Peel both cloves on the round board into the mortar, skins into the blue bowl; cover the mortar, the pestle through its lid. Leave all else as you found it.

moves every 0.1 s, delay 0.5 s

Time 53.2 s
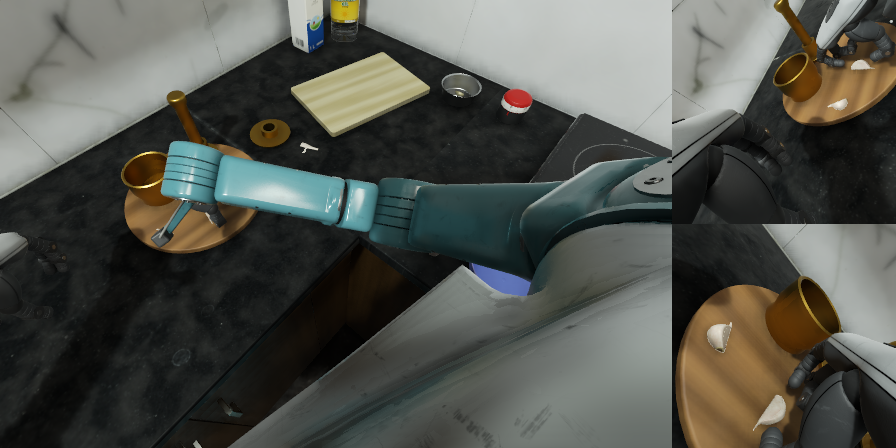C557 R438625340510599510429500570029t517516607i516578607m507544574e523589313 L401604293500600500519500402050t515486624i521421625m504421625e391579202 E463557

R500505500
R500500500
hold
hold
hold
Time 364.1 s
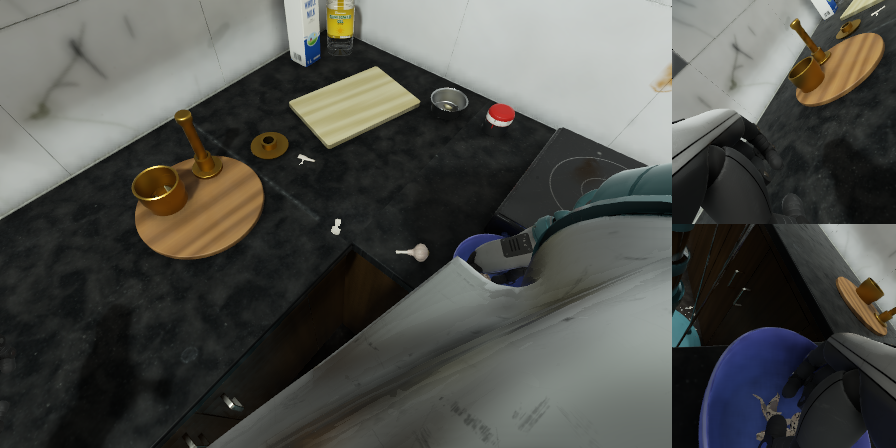C557 R566638310503600500400503507012t517527606i517565608m507542572e603577244 L395613264496598517518518403017t517476606i517430608m506456574e383547165 E463557

hold
R499489501
R497478502t500498500i500502500
R491470506
R483469513500501500500t500497500i500503500
R472478522500502500500t499495500i499505500
R462489529500502501500t500497500i500502500
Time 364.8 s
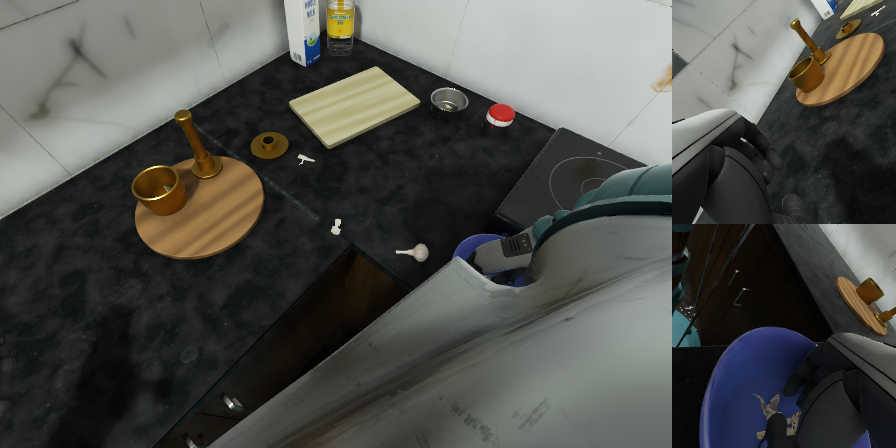C557 R566638310503600500400503507011t517528606i517565608m507544574e603577244 L395613264496598517518518403017t517476606i517430608m506456574e383547165 E463557

R457495533500502501500t499494500i499506500
R457496534501503501500t500497500i500503500
R457496533501503502500t499493501i499507500
R457496533501503502500t500498500i500502500
R457496534500503501500t499493504i499506504
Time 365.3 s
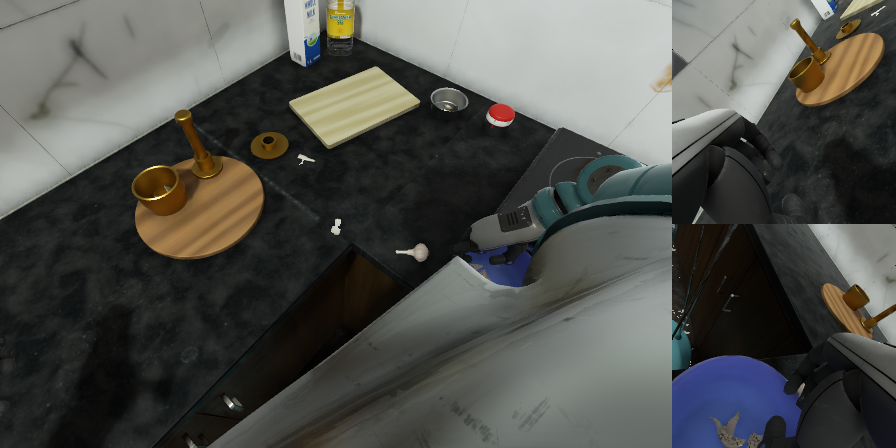C557 R559625315504600500400504509017t517525606i517569608m507544574e605577251 L395613264496598517518518403017t517476606i517430608m506456574e383547165 E463557

R457496534500503501500t499497503i499502500
R458496534501504501500t499493507i499507507
R458496534501505501500i499504504
R458496535501506501500t500494508i500508512
R458497536501507501500t500496506i500502504
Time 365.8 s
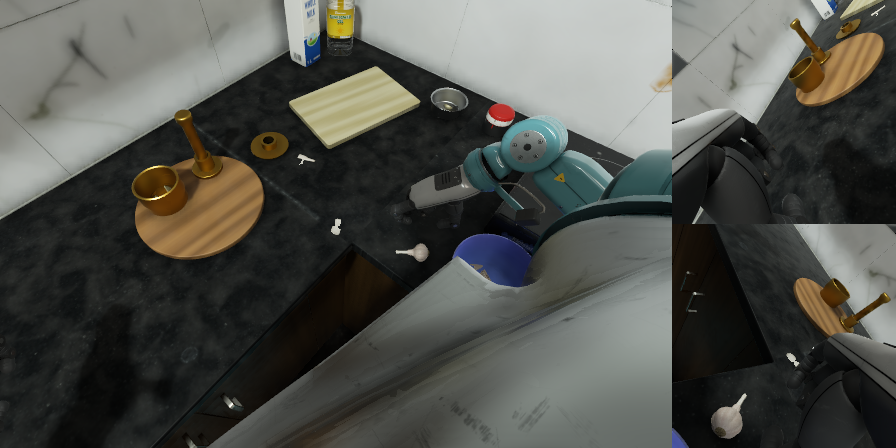C557 R536623332502600500401502513028t516517607i516576608m507544574e601586276 L395613264496598517518517403017t517476606i517430608m506456574e383547165 E463557

R458497536501507501500t500496507i501504507
R458497535500508501500i500502504
R458497536500508501500t500499503i500502503
R459498536501508501500t500499501
R459498536501509500500
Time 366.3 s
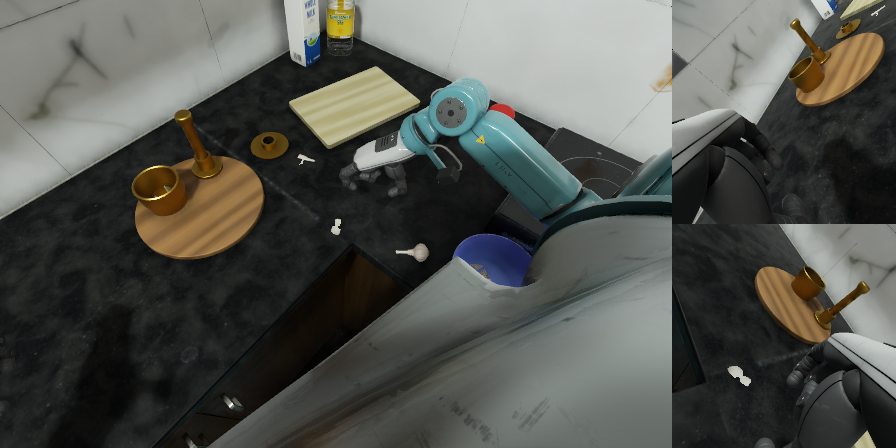C557 R512621352501600500403501522042t515508617i515587620m507544574e582591303 L395613264496598517518517403017t517476606i517430608m506456574e383547165 E463557

R458498536501509500500t500499500
R458498536501508501500
R458498536501508501500
R458498536501509501500
R459498535501509501500
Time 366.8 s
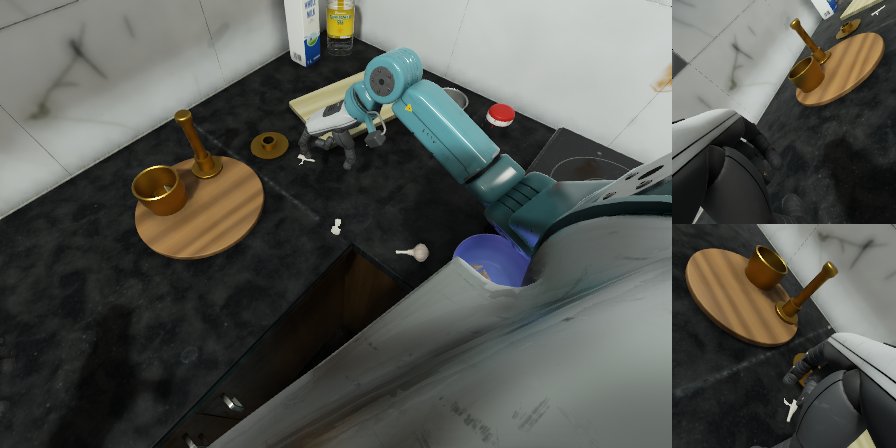C557 R493619369501600500406501534046t515505623i515589624m507544574e564591315 L395613264496598517518517403017t517476606i517430608m506456574e383547165 E463557

R464498531500507500500
R470499525500506500500
R482500514
hold
hold
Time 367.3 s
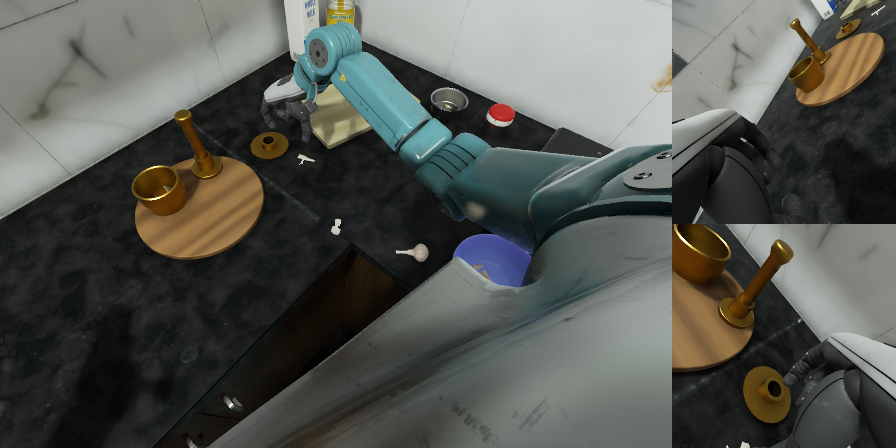C557 R471618389500600500413500549047t515504623i515589624m507544574e539583326 L395613264496598517518517403017t517476606i517430608m506456574e383547165 E463557

hold
R499501500
hold
hold
Rt500499500i500501500
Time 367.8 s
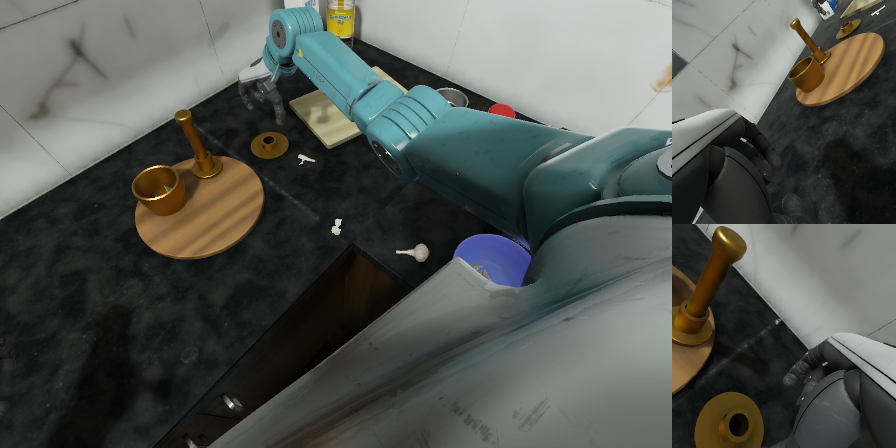C557 R459617399500600500417500556047t515504623i515589624m507544574e523571331 L395613264496598517518518403017t517476606i517430608m506456574e383547165 E463557

Rt500496501i501505501m499501511
Rt500490501i504511501m498514535
Rt500487500i505513500m498537546
Rt500488499i505510499m499557536
Rm500542516
Rm500526502
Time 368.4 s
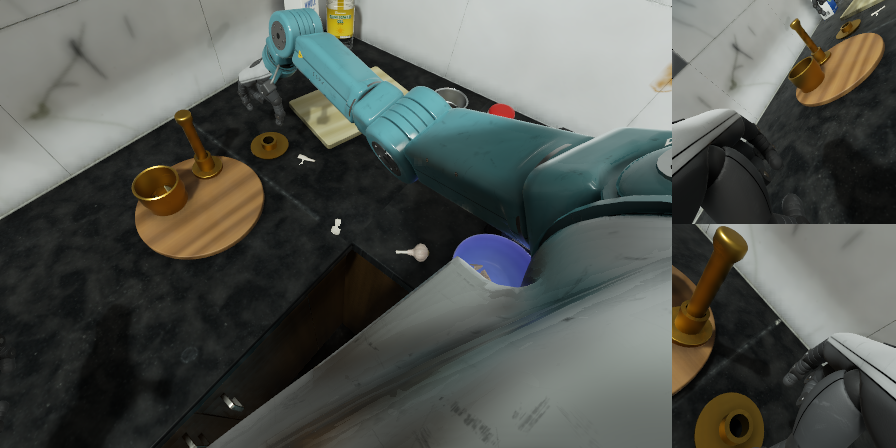C557 R459617399500600500417500556048t515504623i515590624m507544575e523571331 L395613264496598517518518403017t517476606i517430608m506456574e383547165 E463557

Ri500501500m500512499
hold
R500503500 L500503500
R500511500e505511503 L500510500e501514499
R500520500e508522506 L500518500e502526497
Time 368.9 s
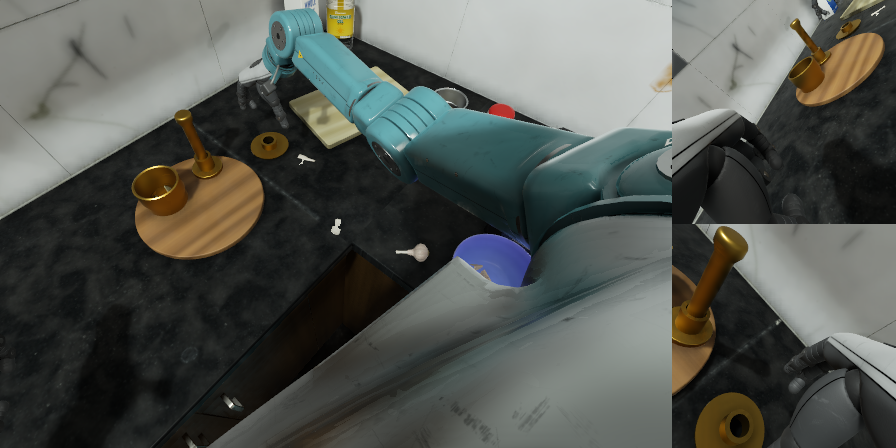C557 R459617399500600500417500556096t515488623i521605624m504597626e523571331 L395613264496598517518518403017t517476606i517430608m506456574e383547165 E463557

R500524500e509528507 L500523500e502530497
R499519501e508524506 L500520501e501526498
R500512500e507517505 L501513500e501520498
Re505507503 Le502511498
R500499500
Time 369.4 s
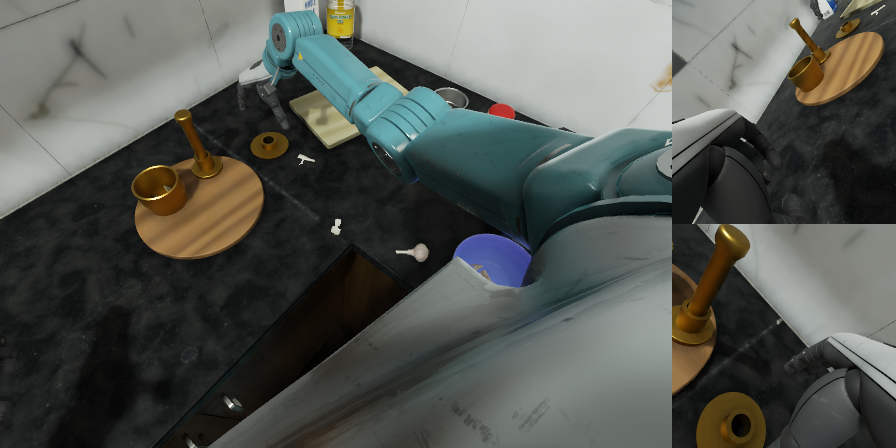C557 R459618399500600500417500556096t515487623i521606624m504607625e525573331 L396614263496598517518517403017t517476606i517430608m506456574e384550164 E463557

hold
hold
hold
R498507498t500501500i500497501m500499500
R497513497t500506502i500489502m500493500
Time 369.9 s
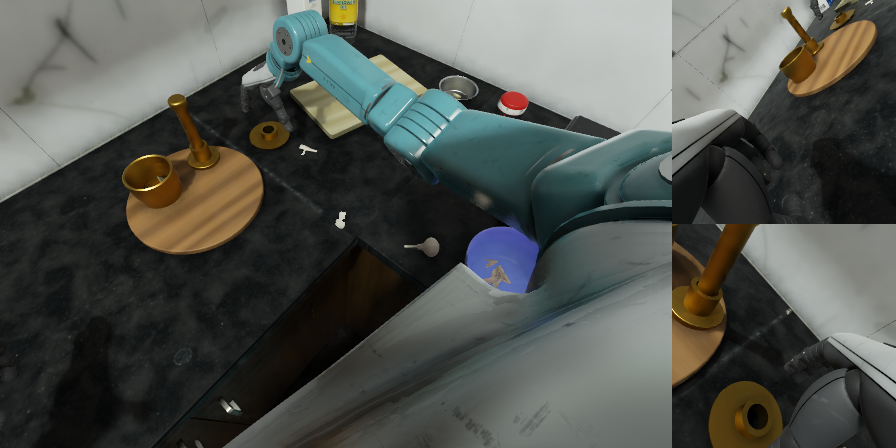C557 R461617396500600500417500556096t515487623i521606624m504607625e529572331 L398612261496598517518517403017t517476606i517430608m506456574e386550161 E463557

R497517498t500512501i500484501m500488500
R498516499t500515501m500488500
R499515500t500511500i500491499m500488500
R500513500t500510500i500490500m500488500
R500508500t500511500i500495500m500488500
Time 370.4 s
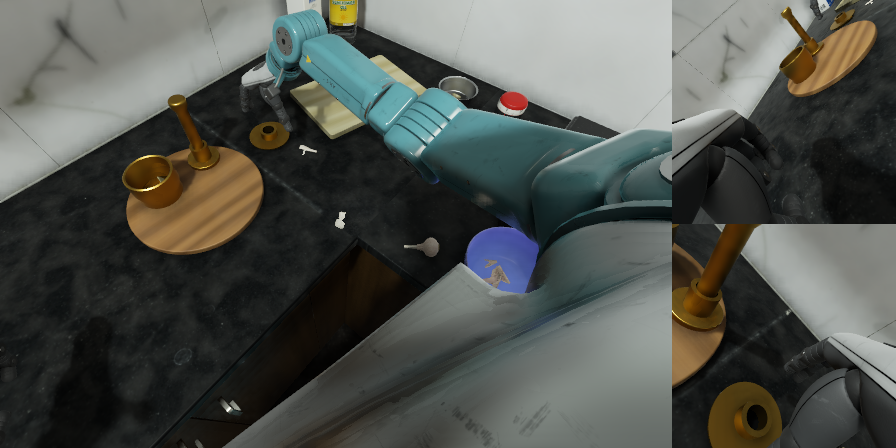C557 R461618396500600500417500556096t515488623i521605624m504606625e529572331 L397613261496598517518518403017t517476606i517430608m506456574e386550161 E463557

Rt500504500i500495500m500495500
Rt500503500i500497500m500495500
Rt500503500
hold
Rt500503500i500497500m500498500
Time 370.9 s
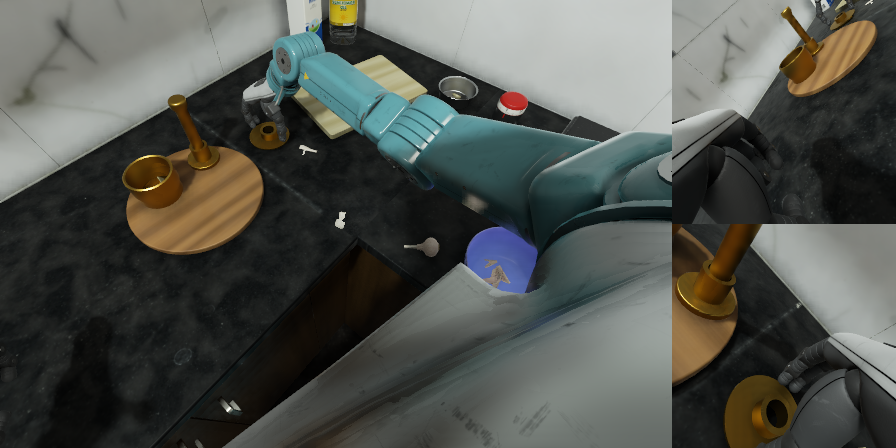C557 R460626396500600500417500556067t515505625i521585625m504588625e527573330 L397613261496598517518518403017t517476606i517430608m506456574e386550161 E463557

Rt501514498i500490499m500495499
Rt500504500i500495500m500495500
Rt500504500i500495500m500495500
Rt499502500i500496500m500496500
Rm500495500
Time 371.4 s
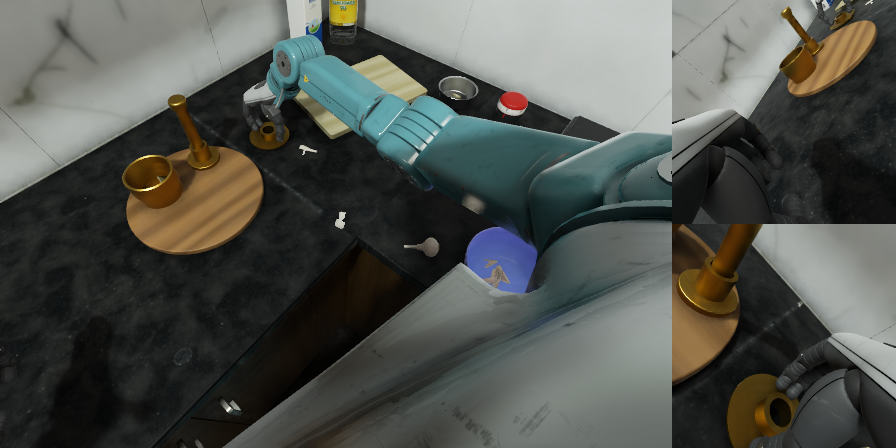C557 R460626396500600500417500556052t515513625i521580625m504579625e527573330 L397613261496598517518518403017t517476606i517430608m506456574e386550161 E463557

Rt500504500i500501500m500495500
Rt500503500m500498500
Rt500507499i500495499m500498499
Rt501516496i500488498m500495498
Rt502524493i500483496m500491497
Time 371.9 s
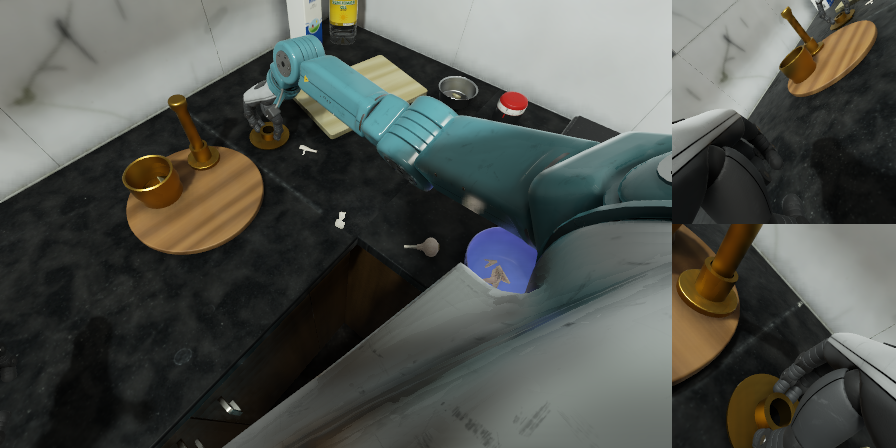C557 R460626396500600500417500556037t515521624i521571625m505573625e527573330 L397613261496598517518518403017t517476606i517430608m506456574e386550161 E463557

Rt502521494i500487496m500492497
Rt501517496i499489497m500493498
Rm500493498
Ri499490498
hold
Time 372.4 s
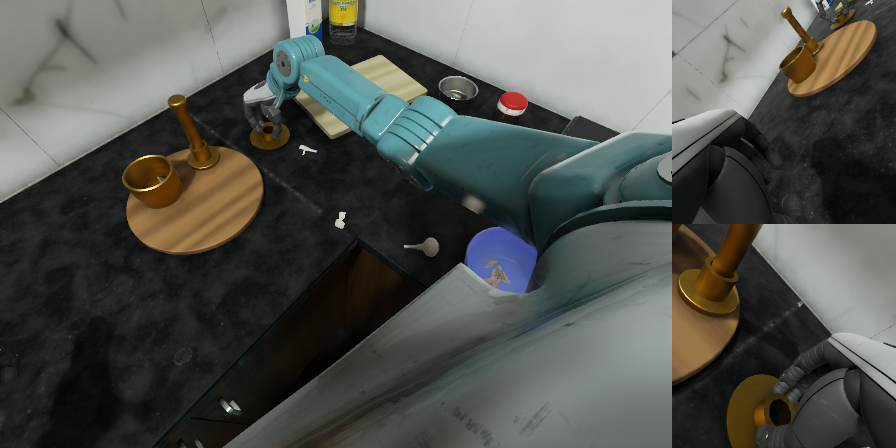C557 R460626396500600500417500556030t515525624i521568625m504570625e527573330 L397613261496598517518518403017t517476606i517430608m506456574e386550161 E463557

hold
R500491499
R500481497
R501476489501497500500t502518495i500488497
R503476478501494500500t501517496i500489497
R504477464500491500500t502520495i499488497m500492498
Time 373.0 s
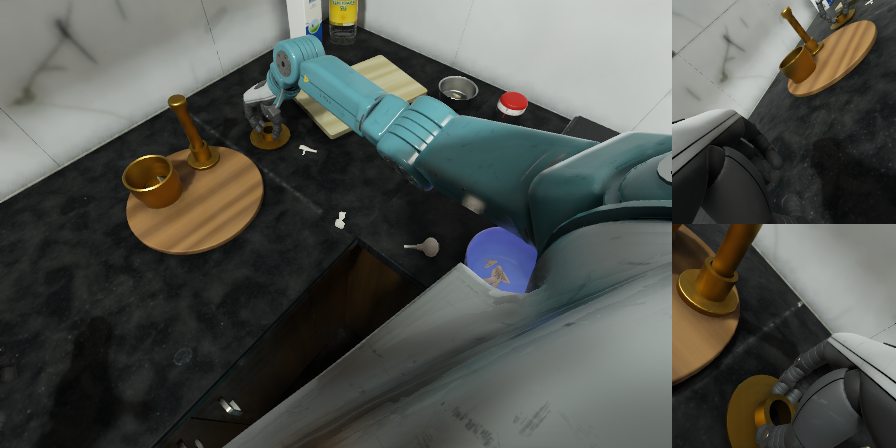C557 R460626396500600500417500556030t515524624i521568625m504570625e527573330 L397613261496598517518518403017t517476606i517430608m506456574e386550161 E463557

R504478453499488500500t502522494i499486496m500491498
R500480447499486500500t502525492i499484495m500490497
R493481446499485500500
R483483447499485500500
R475485449499486500500
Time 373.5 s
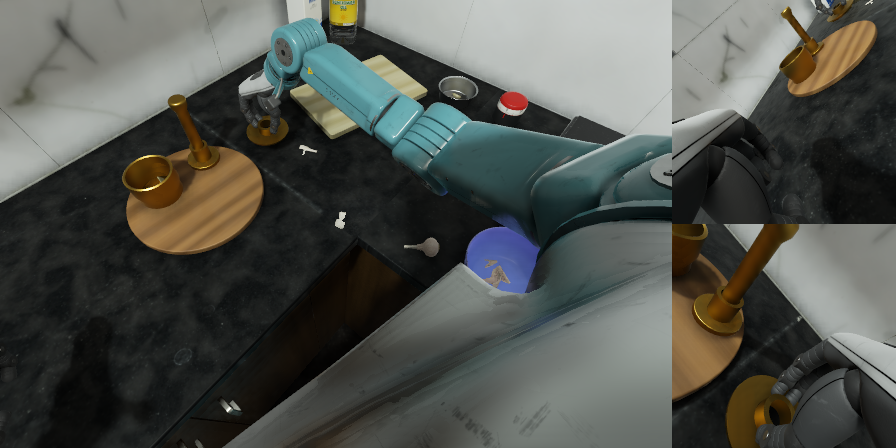C557 R461617389500600501414500552030t515524624i522568625m504570625e532576330 L398613261496598517518518403017t517476606i517430608m506456574e386550161 E463557

R468487453499486500500
R464488460500487500500
R459491473500491500500
R457494488500495500500
R461497498
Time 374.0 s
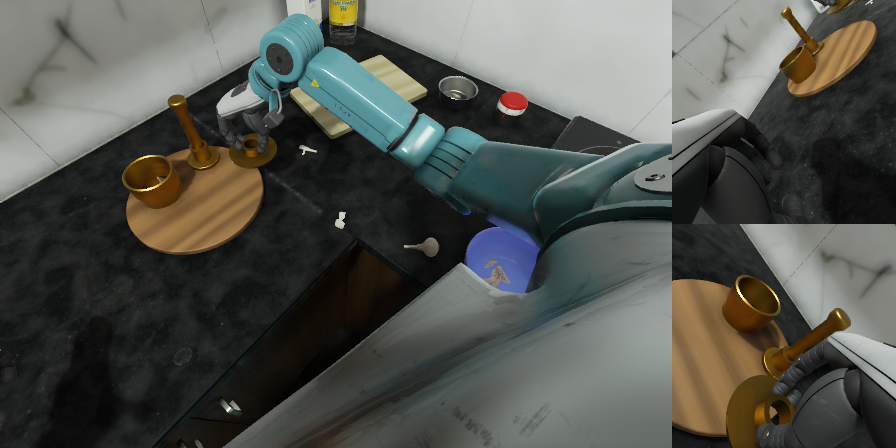C557 R457607363500600501404500529029t515525624i521568625m504570626e540582326 L397613261496598517518517403017t517476606i517430608m506456574e386550161 E463557

R469498502
R483499502
hold
hold
hold
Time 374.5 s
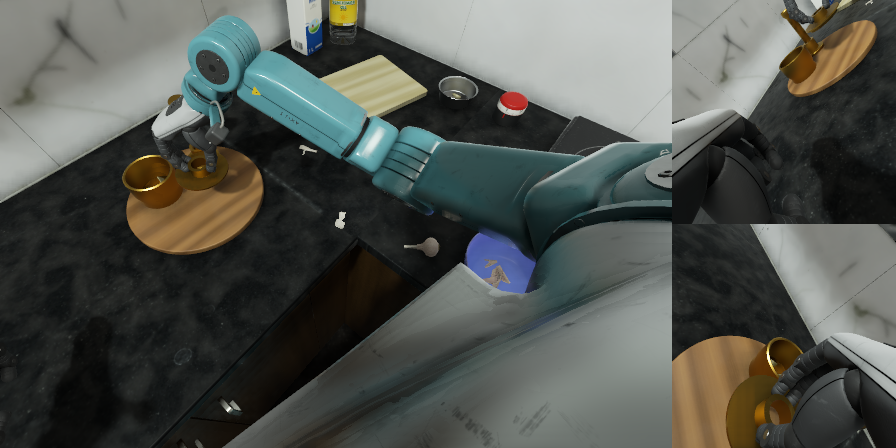C557 R437603348500600501401500513029t515525624i521568625m504570626e525580324 L398613261496598517518517403017t517476606i517430608m506456574e386550161 E463557

hold
R489500503500501500500
R478500505500502500500
R467500507500503500500
R462501507500504501500
R465501507500503501500
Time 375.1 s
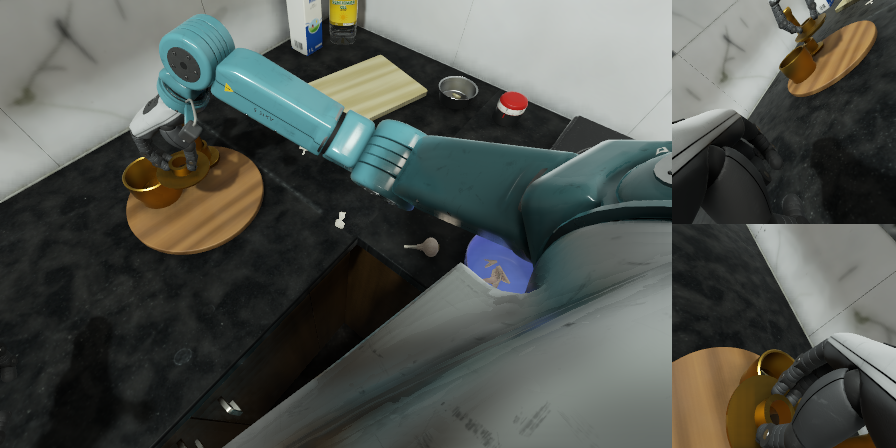C557 R431603349500600501401500513029t515525624i521568625m504570626e518577323 L397613261496598517518518403017t517476606i517430608m506456574e386550161 E463557

R472502505500502500500e473473494
R483505504501502500500e485482497 L500500500
R493508502e495493499
R499506501
hold
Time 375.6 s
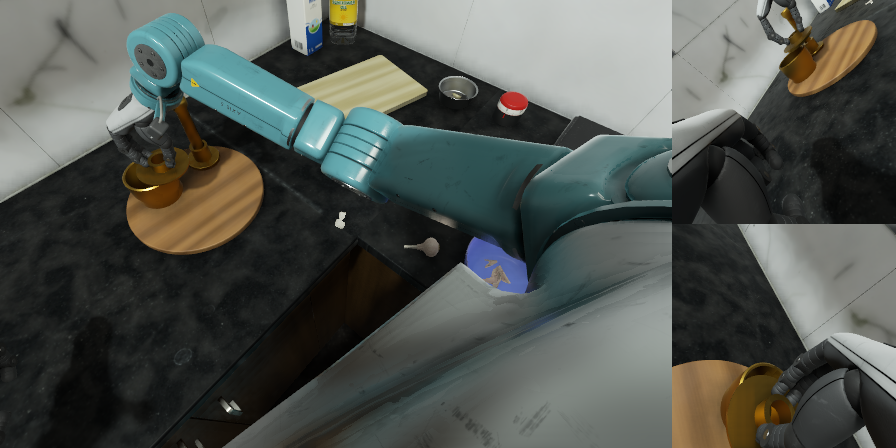C557 R417603352500600500402500518029t515525624i521568625m504570626e503567321 L398613261496598517518517403017t517476606i517430608m506456574e386550161 E463557

hold
hold
R499500499
R498500499
R498501499
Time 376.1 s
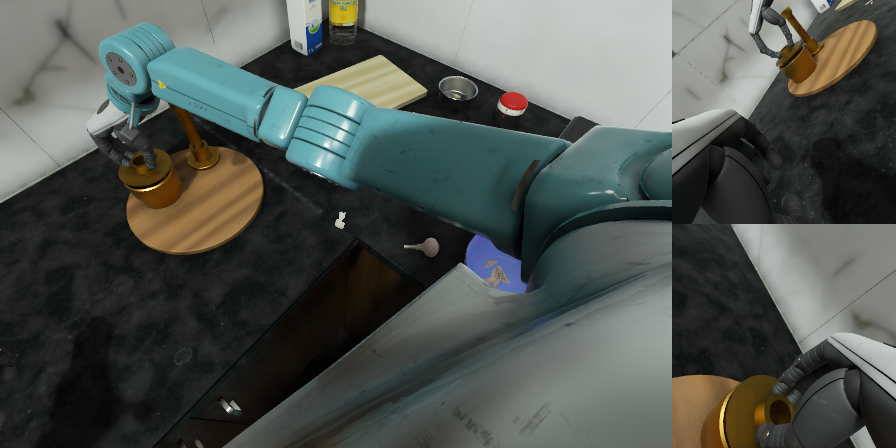C557 R410606353500600500402500520029t515525624i521568625m504570626e499562320 L397613261496598517518518403017t517476606i517430608m506456574e386550161 E463557

R499501500e501497503
R500503500e502497504
R501504500e502498503
R501505500e501499502
R500506501e501499501
R500500500500500500500
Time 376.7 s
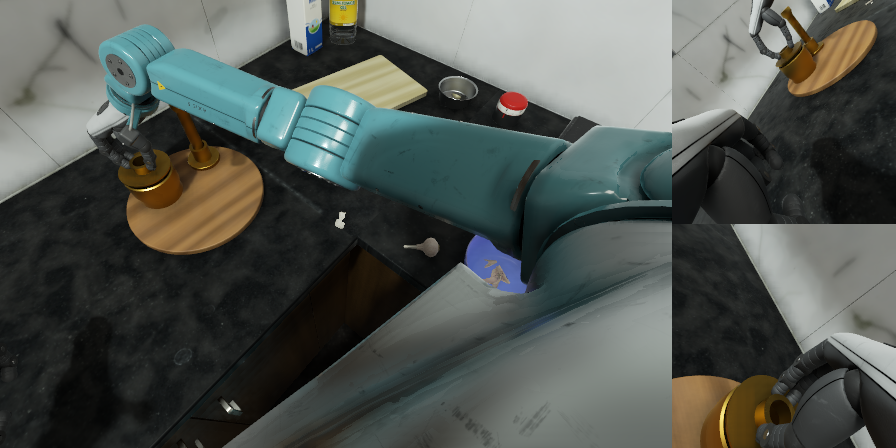C557 R410607353500600500402500519029t515525624i521568625m504570626e499562320 L397613261496598517518517403017t517476606i517430608m506456574e386550161 E463557

Rt500525492i499486496m501492497
hold
hold
hold
R500500501
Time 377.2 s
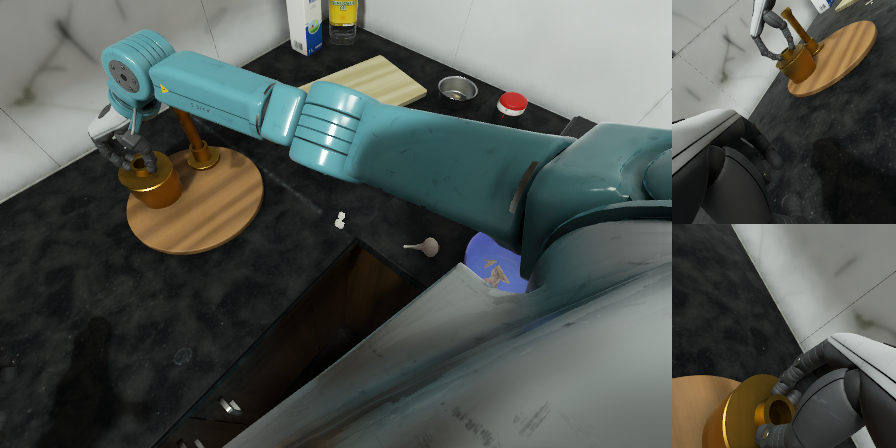C557 R410608353499600501402499519029t515524624i521567625m504568625e500561321 L397613261496598517518518403017t517476606i517430608m506456574e386550161 E463557

hold
hold
R501500500
R501501500
R501501500
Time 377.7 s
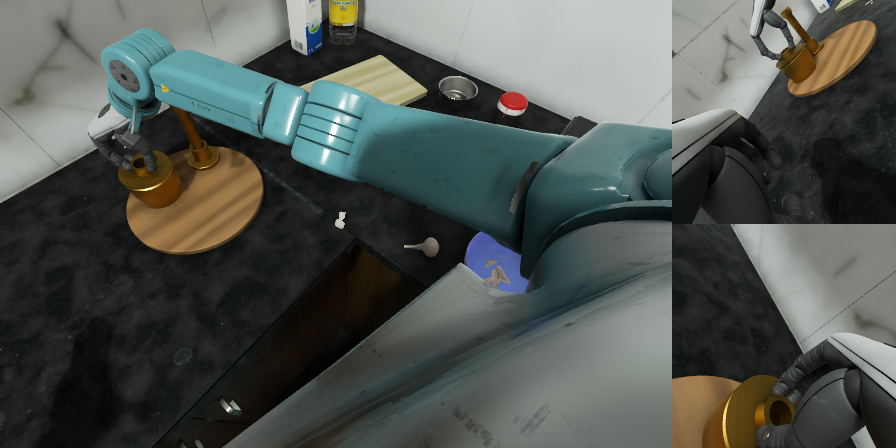C557 R410608353499600501402499520029t515524624i521567625m504569625e500561321 L397613261496598517518518403017t517476606i517430608m506456574e386550161 E463557

R501501500
hold
R500501499
R500501499t503525492
hold
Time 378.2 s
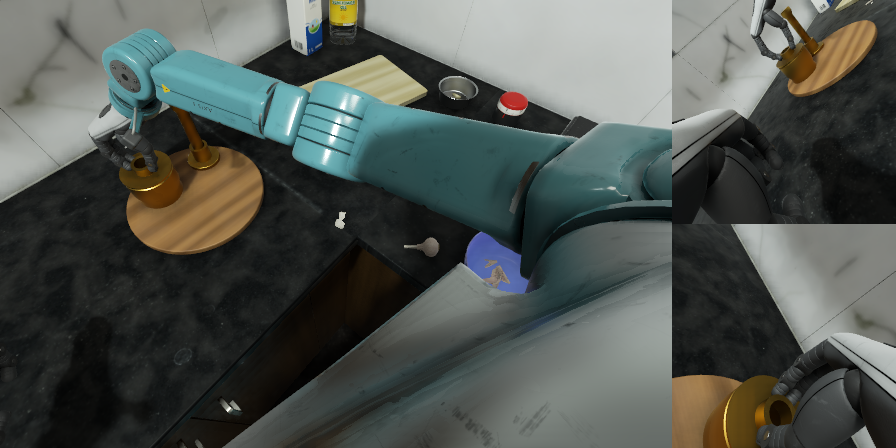C557 R410608353499600501402499520029t514524624i521567625m504569625e500561321 L397613261496598517518518403017t517476606i517430608m506456574e386550161 E463557

hold
hold
R500501500
R500502500
R500503500
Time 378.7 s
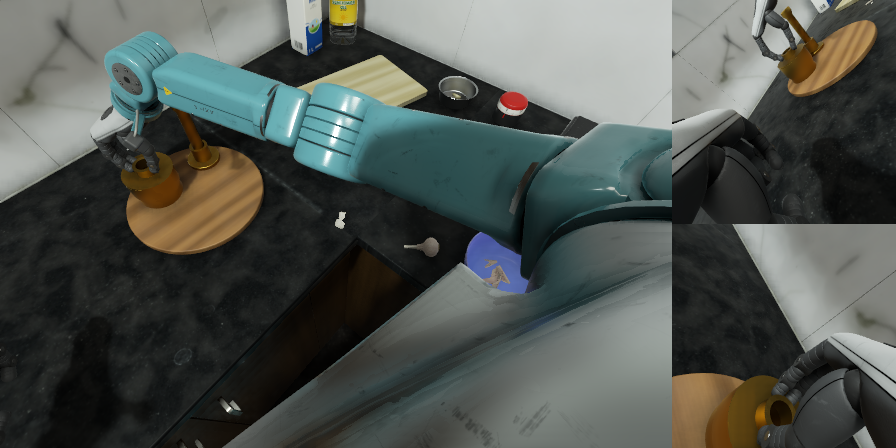C557 R410609352499600501402499520029t514524624i521567625m504570625e500562321 L397613261496598517518517403017t517476606i517430608m506456574e386550161 E463557

R500504500
R500505500
R500500500
hold
hold
hold
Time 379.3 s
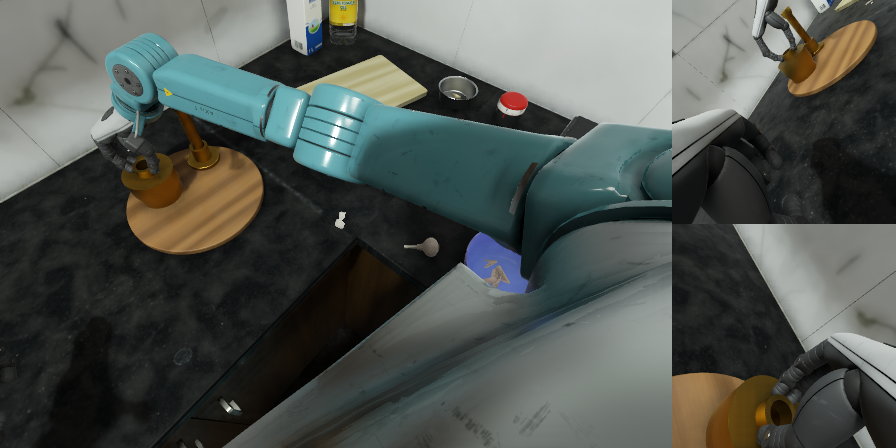C557 R410609353499600501402499520029t514525624i521567625m504570625e500562321 L397613261496598517518518403017t517476606i517430608m506456574e386550161 E463557

Rt504524492i499485495
hold
Rt504523493
Rt501511498i500493499m500496499
Rt499500500i501500500m500501500
Rt499499500i500501500
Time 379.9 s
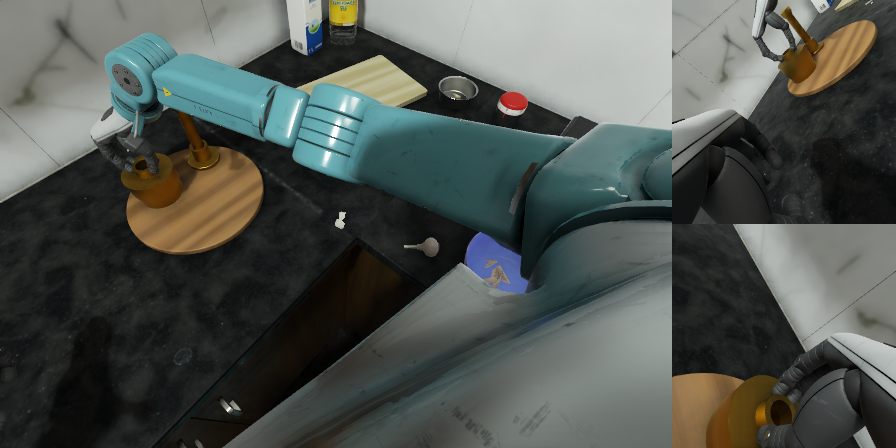C557 R410609353499600501402499520029t514525624i521567625m504570625e500562321 L397613261496598517518518403017t517476606i517430608m506456574e386550161 E463557

Rt499499500i500501500m500502500
Rt500499500i500502500m500502500
Rt500497500i500503500m500503500
Rt500491500i500509500m500508500
Rt501492500m500506500
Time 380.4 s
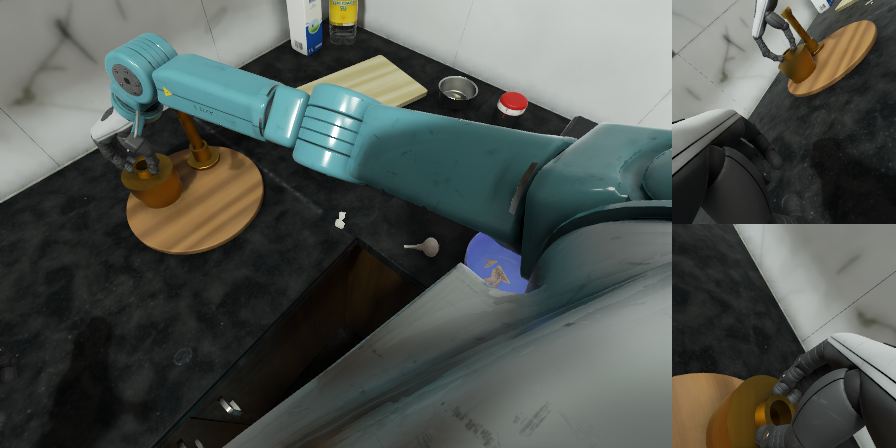C557 R410609353499600501402499520032t515523624i521569625m504571625e500562321 L397613261496598517518518403017t517476606i517430608m506456574e386550161 E463557

Rt501495500
hold
hold
hold
hold
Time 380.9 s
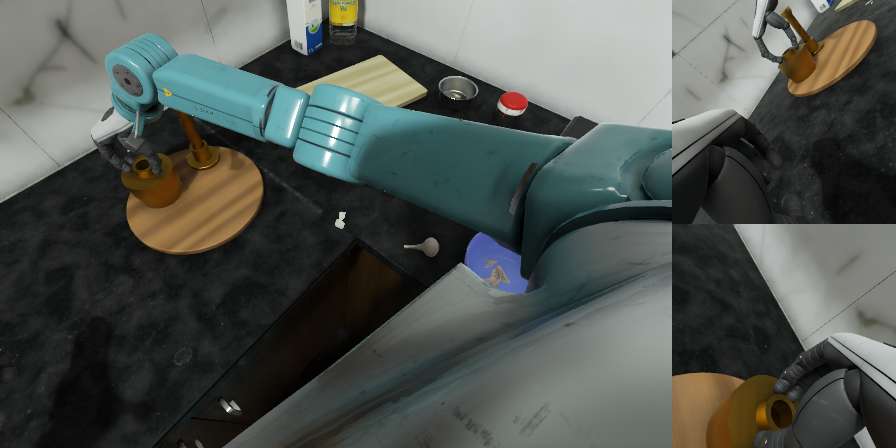C557 R410609353499600501402499520045t514517624i521576625m504577625e500562321 L397613261496598517518518403017t517476606i517430608m506456574e386550161 E463557

R500491500499500499500
R500480500
R501471501
R504466503
R506459507500499500500
R509455512
R516462522500501500500
R522474531499504500500
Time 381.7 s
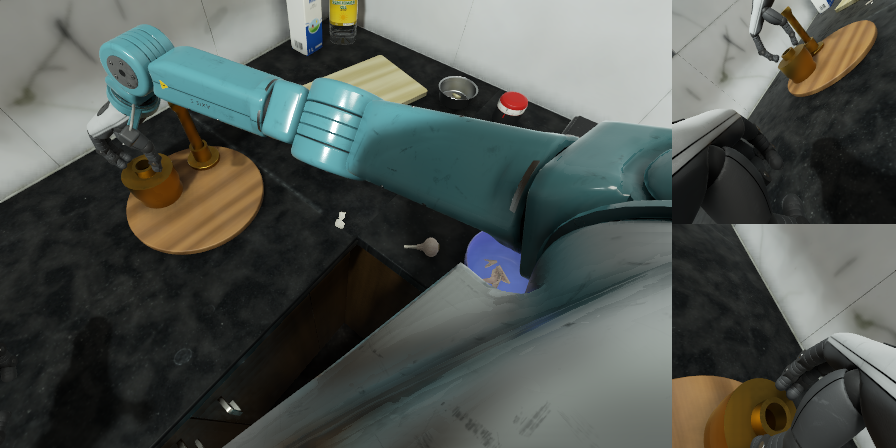C557 R410604352500600500402500520050t515514624i521579625m504579625e500559323 L397613261496598517518518403017t517476606i517430608m506456574e386550161 E463557

R526488539499505499500
R525496540500505499500
R521500533500505500500
R516501525
R509501514500502500500
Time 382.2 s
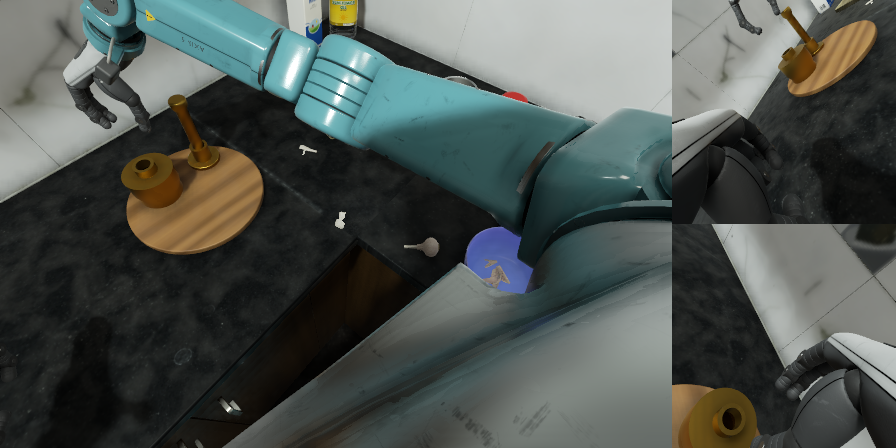C557 R414585358500600500402500519050t515514624i521579625m504579625e503552327 L397613261496598517518518403017t517476606i517430608m506456574e386550161 E463557

hold
hold
hold
R500508499501500500500
R500515498
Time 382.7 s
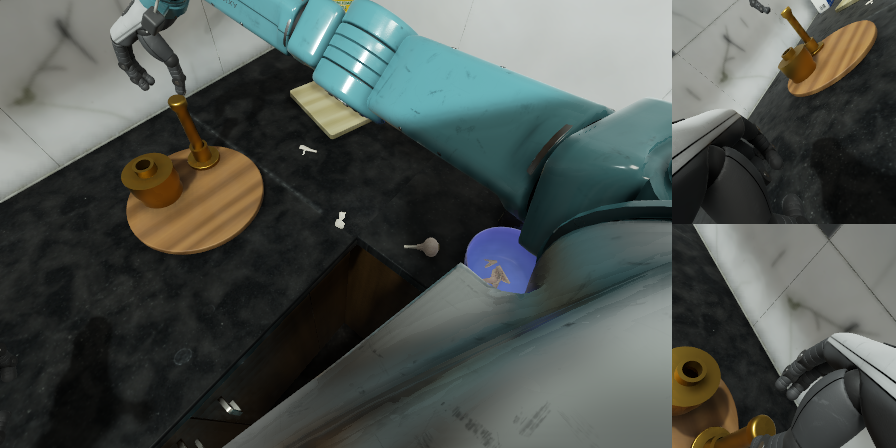C557 R426582375500600499404500527050t515514624i521579625m504579625e507547332 L397613261496598517518518403017t517476606i517430608m506456574e386550161 E463557

R500519498501500500500
R500519499
R500519499
R500519500
R500518500
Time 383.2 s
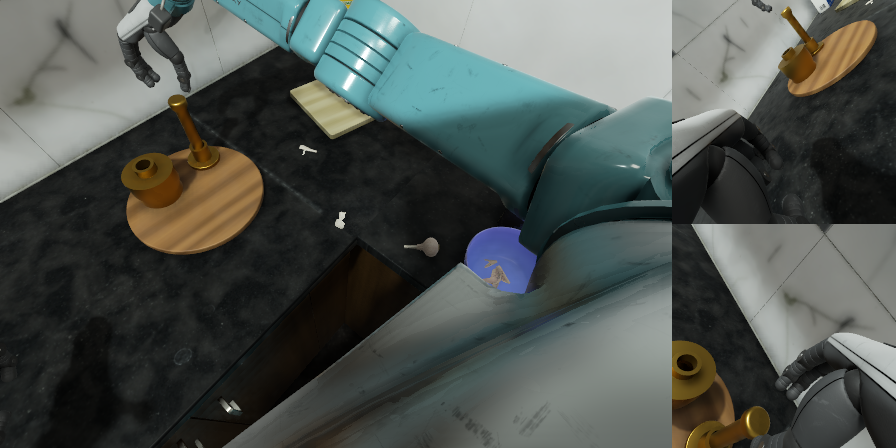C557 R427583377500600500404500528050t515514624i521579625m504579625e508548332 L397613261496598517518518403017t517476606i517430608m506456574e386550161 E463557

R500517500
R500510500
R500504500
hold
hold
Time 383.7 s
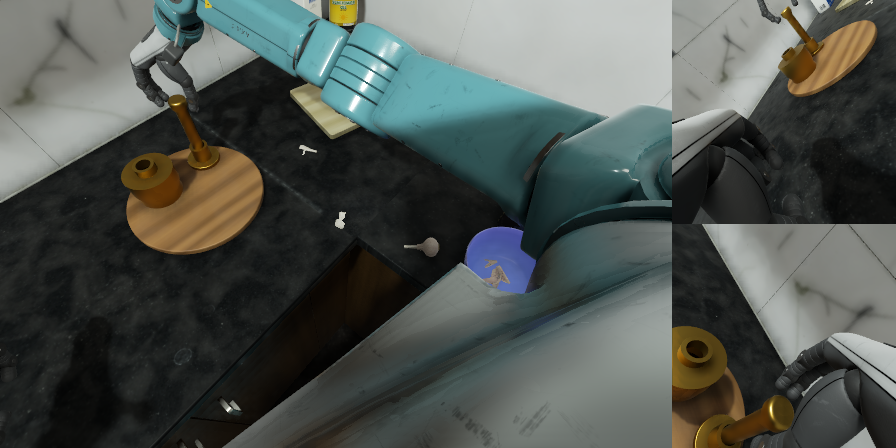C557 R427593376500600501404500528050t515514624i521579625m504579625e509553331 L397613261496598517518518403017t517476606i517430608m506456574e386550161 E463557

hold
Rt500506500i500495500m500495500
hold
Rt500506500i500495500m500495500
Rt500504500i500495500m500495500
Rt500504500i500495500m500495500
Ri500495500m500495500
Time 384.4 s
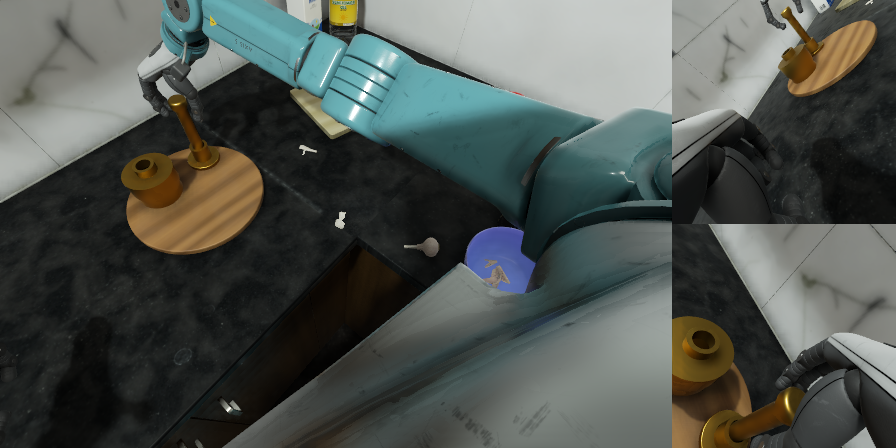C557 R427598376500600500404500528050t515514624i521579625m504579625e509555331 L397613261496598517518518403017t517476606i517430608m506456574e386550161 E463557

Rt500504500i500495500m500495500
Rt500504500i500495500m500495500
Rt500504500i500495500m500495500
Rt500504500i500495500m500495500
Rt500504500i500495500m500495500
